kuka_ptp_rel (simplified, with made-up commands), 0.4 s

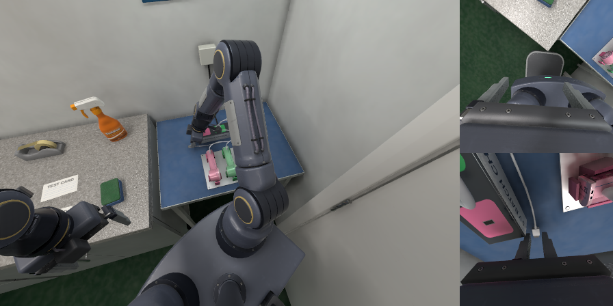R joints 13 42 -10 101 21 24 92, 504 -274 34, 25 28 -93, -75 67 0, 22. L joints -35 -6 4 122 -16 78 45, 252 125 308, 0 0 -100, 2 -100 0, 110. Torso joints 538. Base. Head -45 58. Camera 21 -49 738, 38 -38 -85, -71 -71 0

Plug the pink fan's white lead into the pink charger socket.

R: PTP_REL {A1 1.12, A2 2.37, A3 0.99, A4 -0.75, A5 0.64, A6 -1.69, A7 -1.07}
